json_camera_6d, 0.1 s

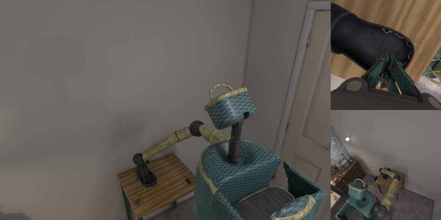R -149 546 1630, 20 81 55, 64 32 -70, 1. Camera 1313, -5 -89 -45
{"arm": {"position": [-0.149, 0.546, 1.630], "rotation": [0.744, -0.488, 0.457, 0.639, 0.316, -0.702], "gripper": 0.001}}

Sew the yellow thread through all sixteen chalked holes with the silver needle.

{"arm": {"position": [-0.152, 0.548, 1.628], "rotation": [0.745, -0.480, 0.462, 0.639, 0.317, -0.701], "gripper": 0.000}}
